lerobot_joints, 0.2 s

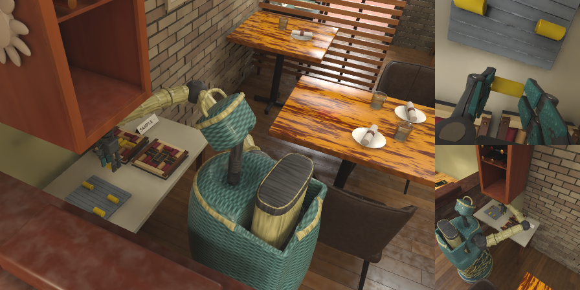R joints 101 29 90 108 -80 -92 -15, 664 24 96, 1 1 -100, 100 7 1, 48. Torso joints 407. Base. Camera -338 755 1202, 40 -66 -64, -83 -55 5
{"j1.pos": 100.6, "j2.pos": 28.8, "j3.pos": 90.2, "j4.pos": 107.6, "j5.pos": -79.9, "j6.pos": -91.9, "j7.pos": -15.2, "grip.pos": 43, "t1.pos": 406.7, "forward.pos": 0.0, "left.pos": 0.0, "turn_left.pos": 0.0}

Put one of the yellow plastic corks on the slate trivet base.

{"j1.pos": 100.8, "j2.pos": 35.4, "j3.pos": 90.3, "j4.pos": 114.2, "j5.pos": -79.1, "j6.pos": -92.3, "j7.pos": -15.6, "grip.pos": 35, "t1.pos": 406.8, "forward.pos": 0.1, "left.pos": 0.0, "turn_left.pos": 0.0}
